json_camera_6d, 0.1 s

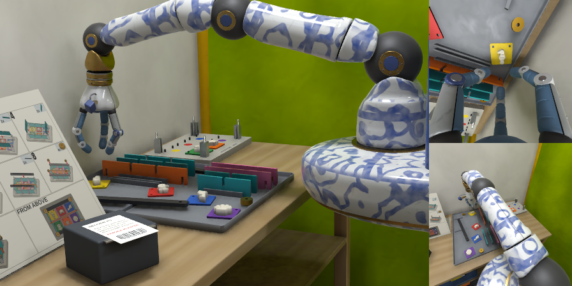R -270 8 1680, -4 96 26, -82 -18 54, 40, tips 0 -29 147, 24 14 146, -24 14 146. Base. Camera 1286, -4 -97 -24
{"arm": {"position": [-0.270, 0.008, 1.680], "rotation": [-0.564, 0.194, -0.803, -0.825, -0.178, 0.537], "gripper": 0.040, "thumb": [0.000, -0.029, 0.147], "index": [0.024, 0.014, 0.146], "middle": [-0.024, 0.014, 0.146]}, "base": [0.000, 0.000, 0.000]}

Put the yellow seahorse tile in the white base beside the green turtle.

{"arm": {"position": [-0.280, 0.030, 1.678], "rotation": [-0.543, 0.186, -0.819, -0.838, -0.177, 0.516], "gripper": 0.041, "thumb": [0.000, -0.029, 0.147], "index": [0.024, 0.014, 0.146], "middle": [-0.025, 0.014, 0.146]}, "base": [0.000, 0.000, 0.000]}
